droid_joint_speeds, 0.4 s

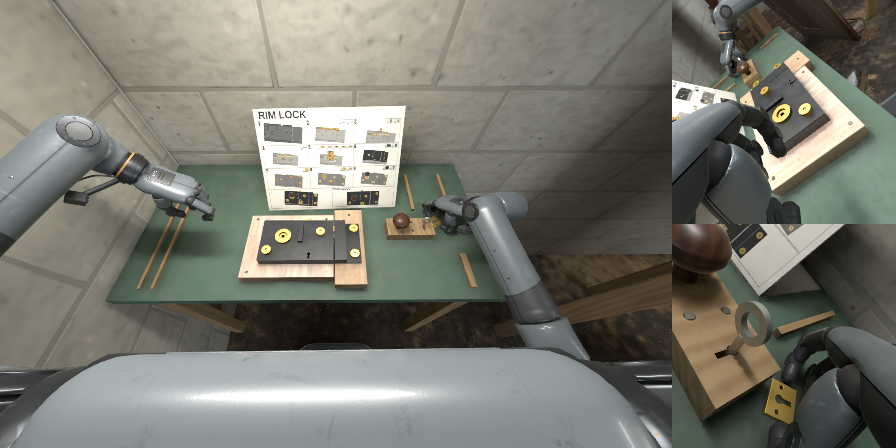R joints -4 34 -3 109 44 -63 -16, 520 -329 849, 2 1 -100, 90 44 2, 23, tips 17 19 107, 26 73 108, 6 44 75, -13 40 67. L joints 3 76 1 114 112 -84 -65, 436 333 1010, 0 1 -100, 1 100 1, 27, tips 17 -16 108, 27 -76 109, 6 -43 75, -13 -40 66. Torso joints 712. Base. Camera 119 0 1454, 55 -1 -84, -1 -100 0

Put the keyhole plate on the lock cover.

[0.00, 0.00, 0.00, 0.00, 0.00, 0.00, 0.00, 0.84, -0.001, 0.010, 0.001, -0.003, -0.017, 0.001, 0.000, 0.000, 0.000, 0.000, 0.000, 0.000, 0.00, 0.00, 0.00, 0.00, 0.00, 0.00, 0.00, 0.72, 0.000, 0.000, 0.000, 0.000, 0.000, 0.000, 0.000, 0.000, 0.000, 0.000, 0.000, 0.000, 0.000, 0.000, 0.000, 0.000]
